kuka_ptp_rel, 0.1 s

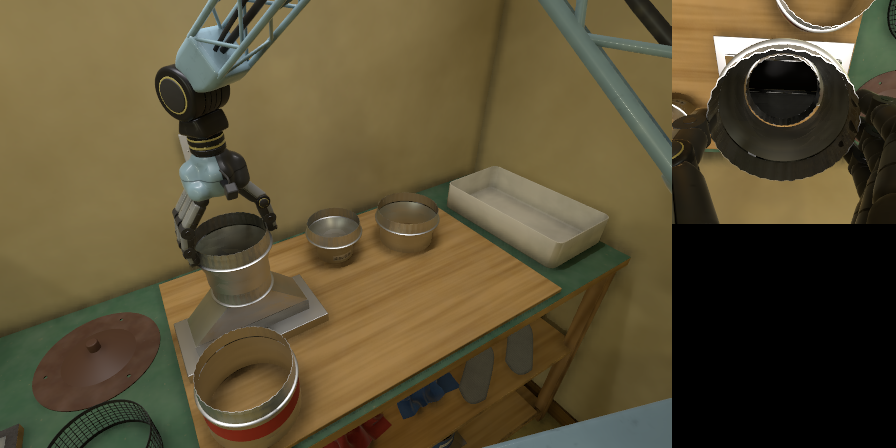R joints -17 44 25 88 -22 52 -58, 680 413 278, 0 0 -100, -29 96 0, 141, tips 0 -83 176, 30 76 178, 0 81 178, -30 76 178. Torso joints 688. Camera 43 321 709, 81 -15 -57, -21 -98 -4

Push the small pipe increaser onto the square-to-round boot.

PTP_REL {A1 -0.05, A2 0.12, A3 -0.06, A4 0.08, A5 -0.06, A6 -0.21, A7 0.07}
GRIP(126.6)
SET_thumb({thumb_x 0.0, thumb_y -1.4, thumb_z -0.6})
SET_middle({middle_x 0.0, middle_y -1.1, middle_z -0.1})
